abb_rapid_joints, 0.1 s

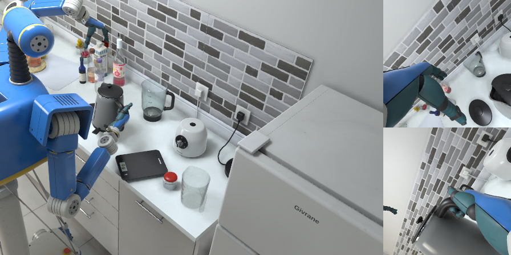R joints -17 15 -19 128 82 -13 34, 454 -51 232, 31 90 30, 95 -30 -6, 0, tips 54 100 78, 22 49 79, 5 50 71. L joints 93 71 -50 118 84 -97 67, 504 146 454, 0 0 -100, -100 0 0, 96, tips 15 12 123, 21 -106 124, 4 -106 125. Torso joints 739. Base. Camera -523 -1219 1292, 64 47 -60, 66 -74 12
T_ROB_R: MoveAbsJ [-17.2,15.5,-19.4,127.5,82.3,-12.7,33.8], vmax, fine, tool0;
T_ROB_R: g_MoveTo 0.0;
T_ROB_R: Set_thumb [54.1,100.2,77.9];
T_ROB_R: Set_index [22.3,49.3,78.7];
T_ROB_R: Set_middle [5.0,49.8,71.5];
T_ROB_L: MoveAbsJ [93.1,70.6,-49.8,117.8,84.4,-97.1,67.3], vmax, fine, tool0;
T_ROB_L: g_MoveTo 96.0;
T_ROB_L: Set_thumb [15.2,12.0,123.1];
T_ROB_L: Set_index [21.2,-105.6,124.2];
T_ROB_L: Set_middle [4.1,-106.2,125.3];
Set_torso [738.9];
Set_base [0.0,0.0,0.0];

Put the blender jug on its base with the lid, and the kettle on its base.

T_ROB_R: MoveAbsJ [-17.5,10.6,-11.5,130.4,66.4,-16.7,49.6], vmax, fine, tool0;
T_ROB_R: Set_thumb [54.3,100.0,77.9];
T_ROB_R: Set_index [22.3,50.4,77.5];
T_ROB_R: Set_middle [5.0,50.8,70.3];
T_ROB_L: MoveAbsJ [93.0,70.8,-49.7,118.2,84.4,-97.0,67.4], vmax, fine, tool0;
Set_torso [739.8];
Set_base [0.2,0.0,0.0];
